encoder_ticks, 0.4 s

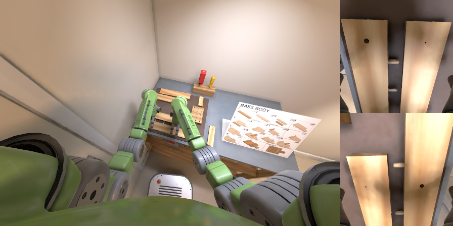R joints -25 3 40 57 43 -124 -100, 497 -9 45, 0 -1 -100, -98 21 -1, 126, tips 18 -90 136, 18 90 136, -18 90 136, -18 -91 136. L joints -4 1 45 54 43 -123 -146, 535 168 46, 0 0 -100, 98 -21 0, 126, tips 19 91 136, 18 -90 136, -18 -91 136, -18 90 136. Torso joints 810. Base. Camera 104 8 794, 55 5 -83, 10 -100 0
1767,2079,2503,2701,2537,632,912,126,18,-90,136,18,90,136,-18,90,136,-18,-91,136,2006,2054,2556,2662,2532,652,390,126,19,91,136,18,-90,136,-18,-91,136,-18,90,136,810,0,0,2048

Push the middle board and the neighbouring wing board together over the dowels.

1768,2095,2455,2689,2497,701,871,126,18,-91,136,18,91,136,-18,91,136,-18,-91,136,2006,2068,2509,2653,2496,715,354,126,19,90,136,18,-90,136,-18,-91,136,-18,90,136,810,0,0,2048
